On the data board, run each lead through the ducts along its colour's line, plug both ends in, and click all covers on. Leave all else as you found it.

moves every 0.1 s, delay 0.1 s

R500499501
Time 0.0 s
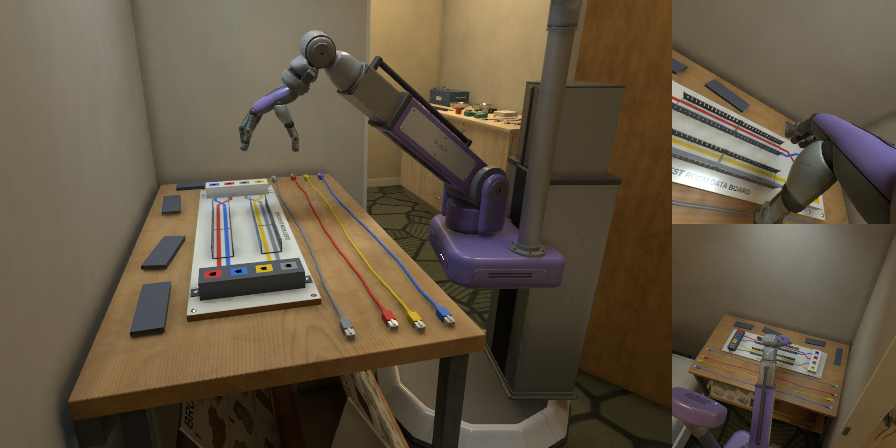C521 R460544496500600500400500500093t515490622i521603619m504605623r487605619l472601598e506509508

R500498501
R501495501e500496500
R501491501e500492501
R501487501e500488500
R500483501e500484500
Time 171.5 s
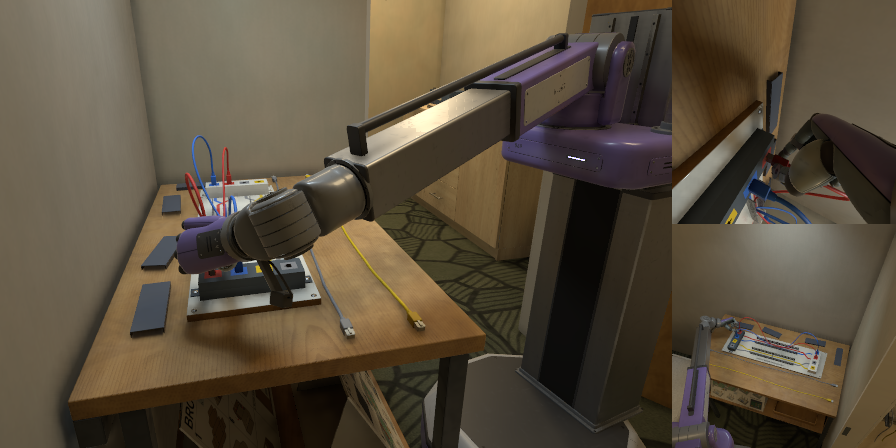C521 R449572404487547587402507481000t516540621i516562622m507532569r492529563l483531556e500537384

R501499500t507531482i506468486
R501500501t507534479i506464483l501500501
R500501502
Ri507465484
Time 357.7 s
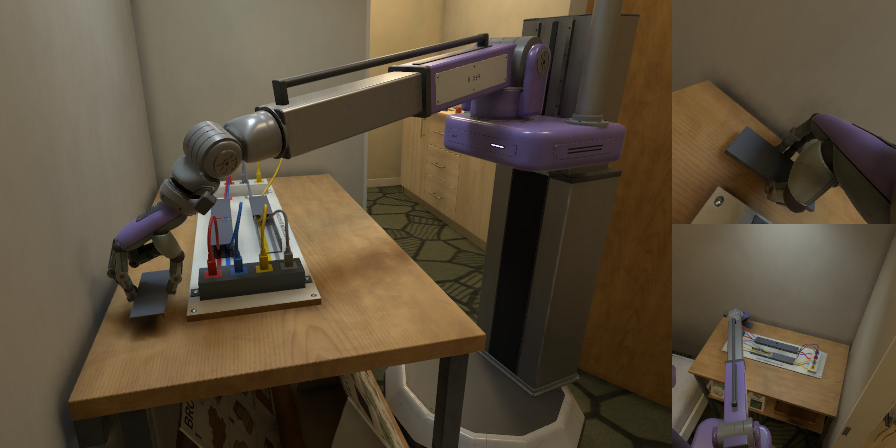C521 R426577396499600499403499474038t515517622i524570623m507571623r492528566l483531558e472524424

R501445506501500500500
R498452516
R495462530502500501500
R492475543503500501500
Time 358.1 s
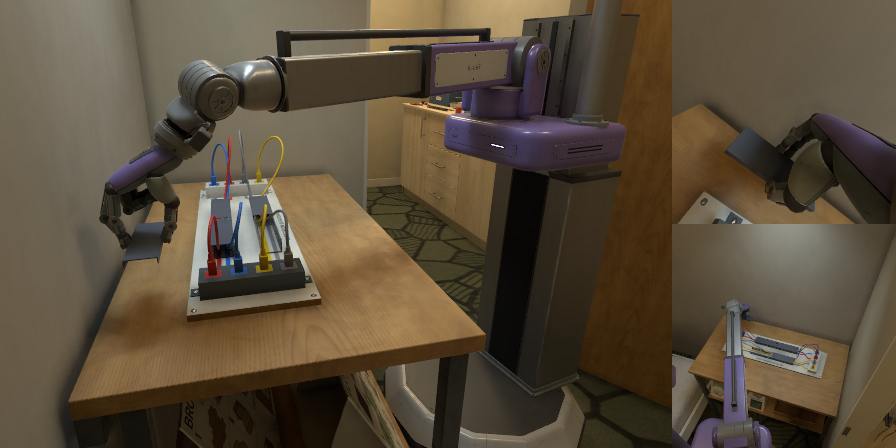C521 R427556399499600500403499474038t515517622i524570623m507571623r492528565l483531557e472506426

R489488550504500501500
R488497553504500501500
R488499554504500501500
R488499554504501501500
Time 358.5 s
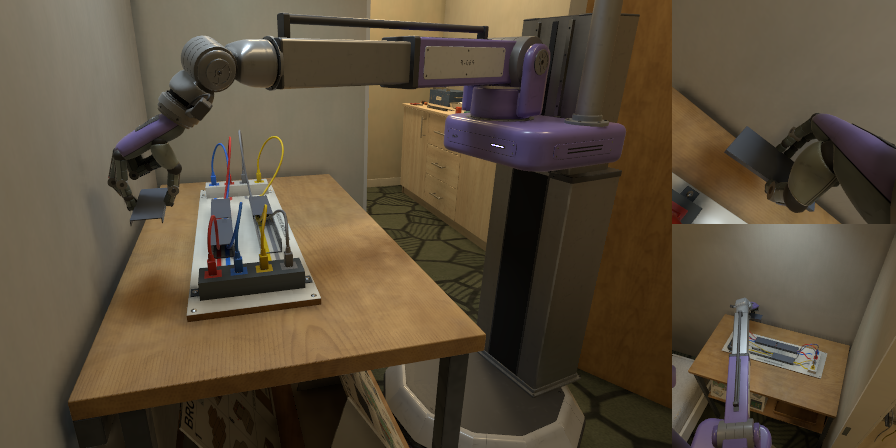C521 R422550418498600505404499474038t515517622i524570623m507571623r492528565l483531557e470500441

R488499554504501501500
R489499554504500501500
R490499554505500501500
R493499555505500501500
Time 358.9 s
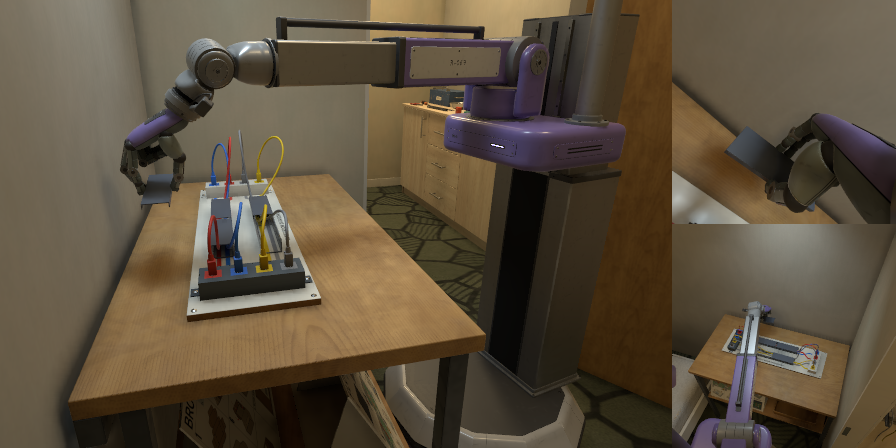C521 R417550440496599510403499474038t515517622i524570623m507571623r492528565l483531557e467500458

R499500554505500501500
R510501552505501502500
R522502548505501502500
R534502542505500501500
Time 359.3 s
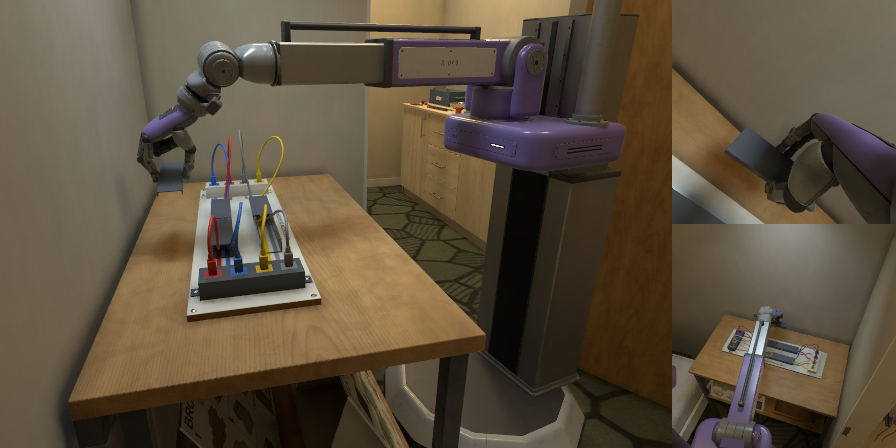C521 R416551462495598517403499474038t515517622i524570623m507571623r492528565l483531557e468501475

R542502534505500501500
R546503528505500501500
R549503525505501501500
R548507523505501501500
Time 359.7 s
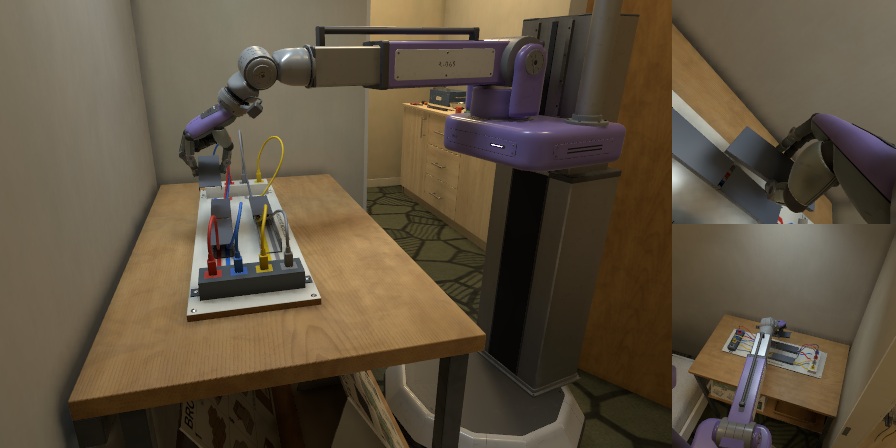C521 R432552477492597523403498474038t515517622i524570623m507571623r492528565l483531557e485503486

R547512522504500500500
R538520518503500500500
R524528511
R511527504
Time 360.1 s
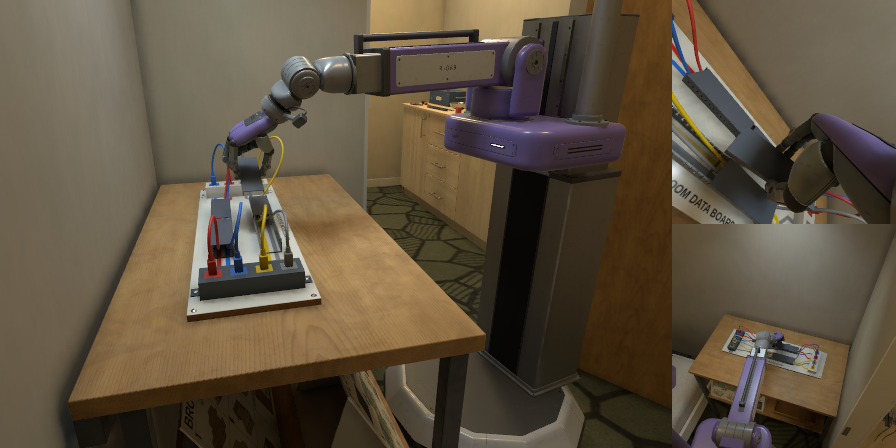C521 R451557486491595529403498475038t515517622i524570623m507571623r492528565l483531557e504507493

R505519502
R503509501
R501503501
hold
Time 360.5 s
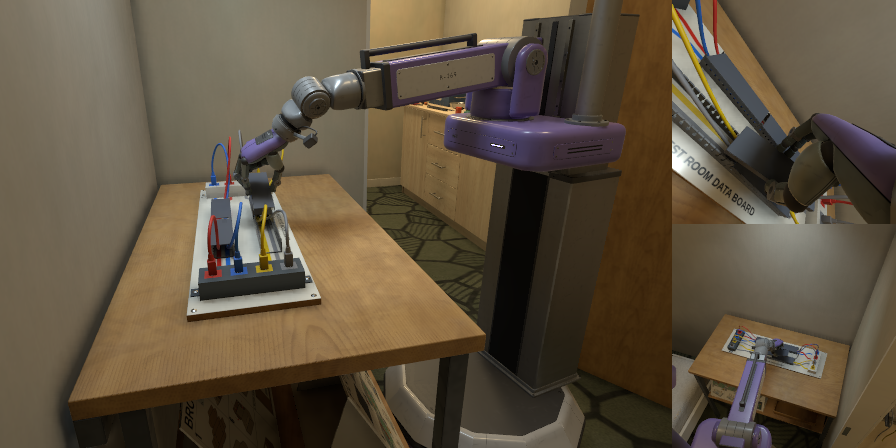C521 R454566487491595529403499475038t515517622i524570623m507571623r492528565l483531557e507514493

hold
hold
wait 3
R501504500
R501509499501500501500
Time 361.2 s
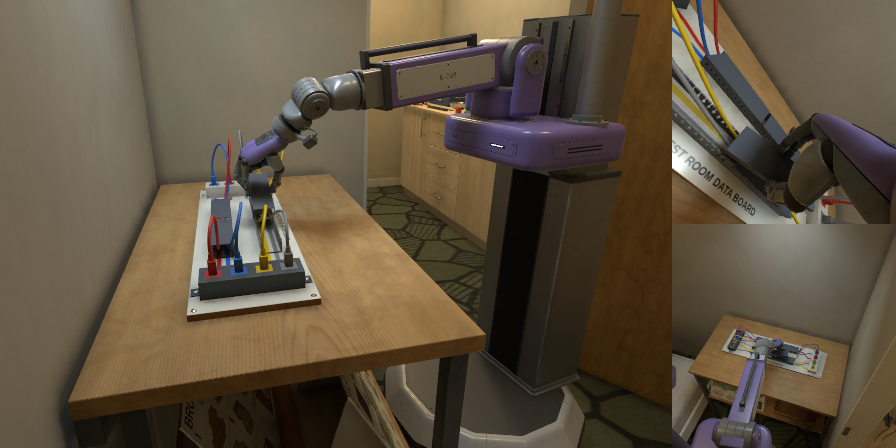C521 R454566487491595529403499475038t515517622i524570623m507571623r492528565l483531557e507514493

R501511498
R501510498
R501509495
R502506491
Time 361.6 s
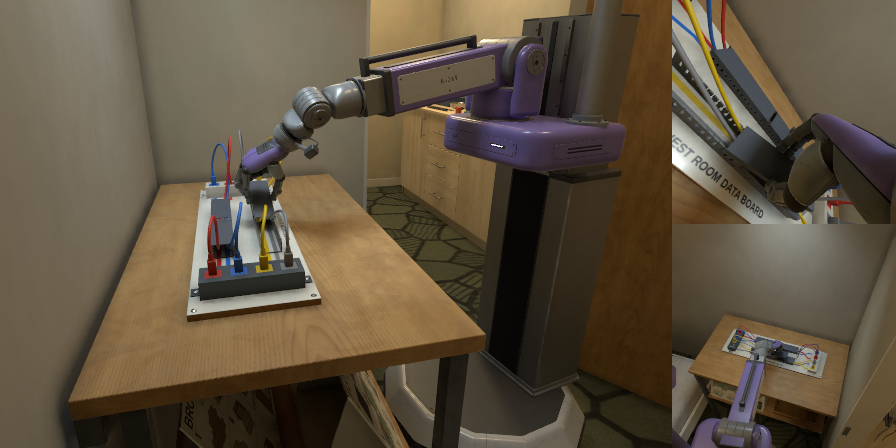C521 R454571486491595530403498475038t515517622i524570623m507571623r492528565l483531557e507518492

R504503488499500500500
R506501486
R506501482498500500500
R506502479497500499500
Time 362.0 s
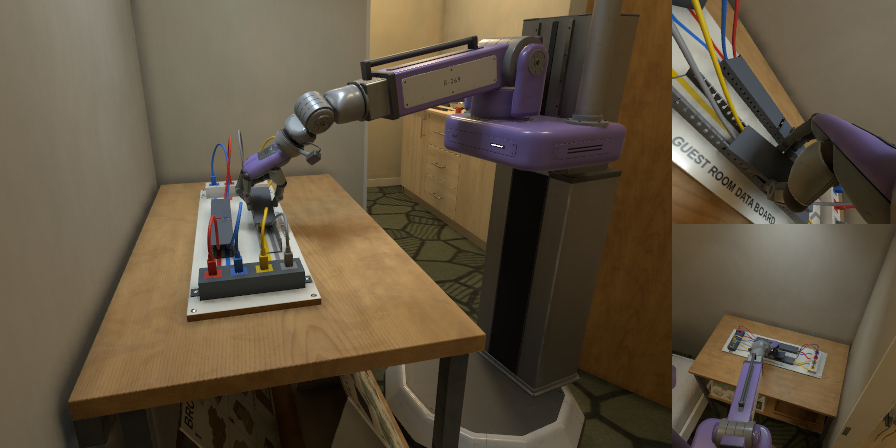C521 R456573481490595529403498475038t515518622i524571623m507571623r492528565l483531557e508520488

R506502478497500499500
R506502477497500499500
R506502477497500499500
R506502477496500499500
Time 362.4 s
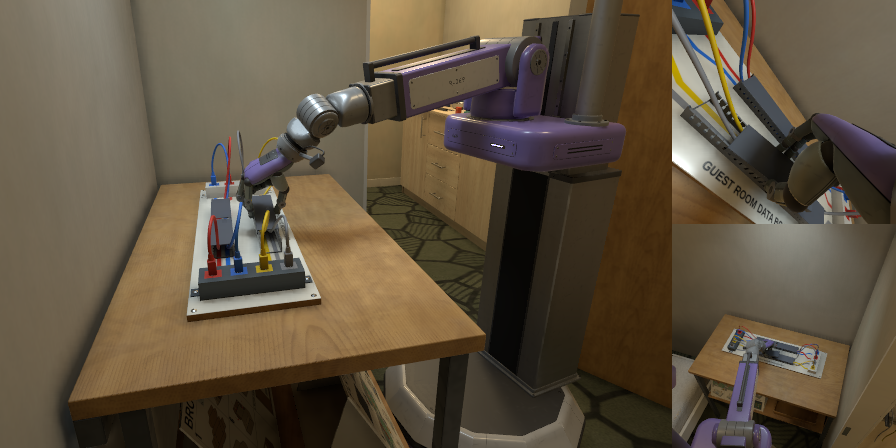C521 R458574471492596526403498475038t515517622i524571623m507571623r492528565l483531557e509520482

R506502480496500499500
R505502482496500499500
R504502486496500499500
R504502489496500499500
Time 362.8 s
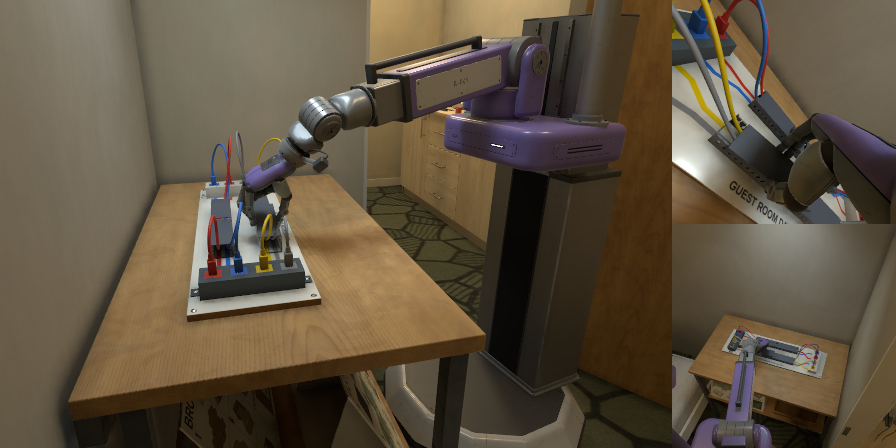C521 R460575462493598521403498476038t515517622i524571623m507571623r492528565l483531557e510521476

R503501492
R502501495497500499500
R501502499494500499500
R500503503491500498500m498484494r500501498
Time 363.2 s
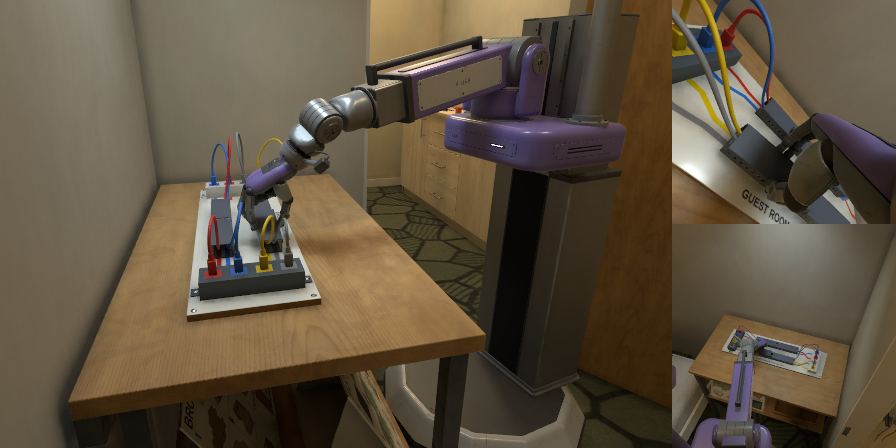C521 R461576459494599516403498476038t515518622i524571623m507571623r492528565l483531557e511521475

R500503503490499497500
R500502503490500497500
R500500503493500499500
R500500502496500499500
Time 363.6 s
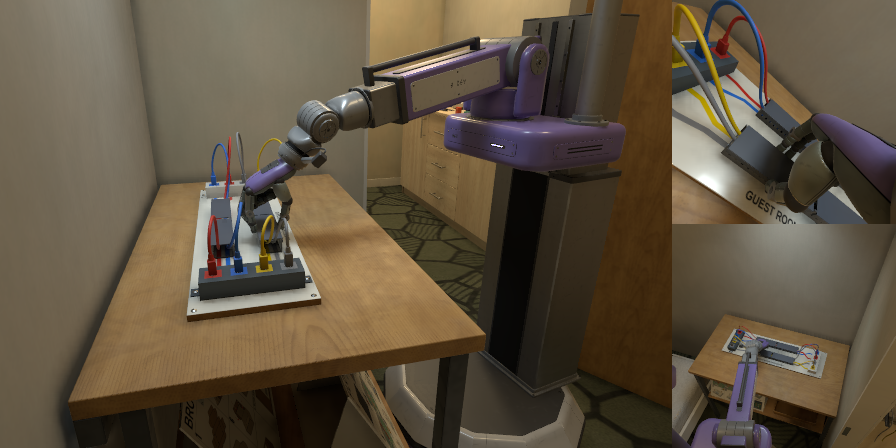C521 R461577459498600502403499476038t515518622i523571623m505571623r492528564l483531557e509522480

hold
R500500501499500500500
hold
hold
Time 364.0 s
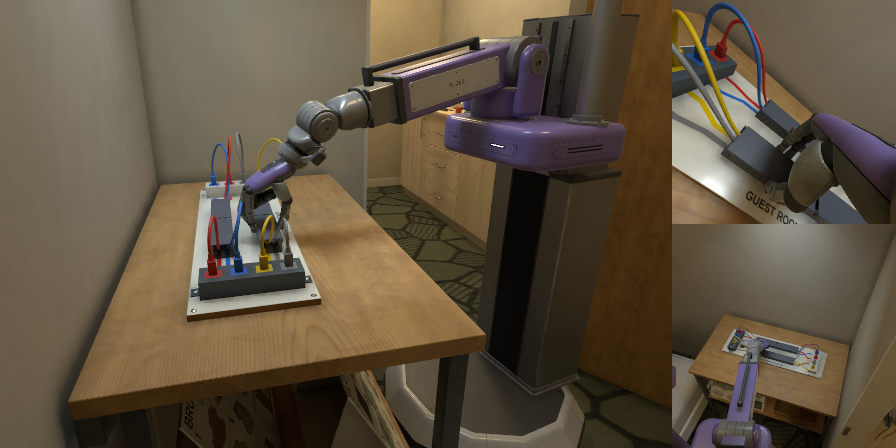C521 R461577459498600500403498476038t515518622i523571623m505571623r492529564l483531557e509522482

R501503501t504534489i498482496m500482493
R501506501t505541484i498478494m500478491
R501509501t505542483i498477494
R500511501
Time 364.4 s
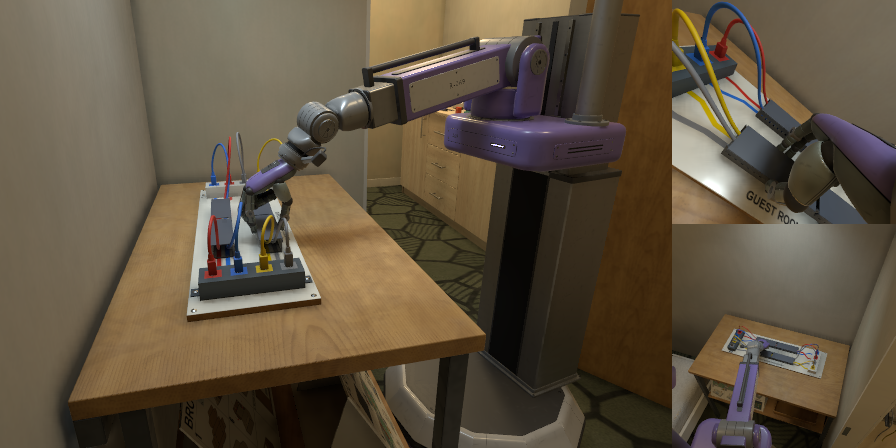C521 R461578460498600500403498476038t515518622i524571623m506571623r492529564l483531557e509523482

R500512501
R500513501
hold
hold
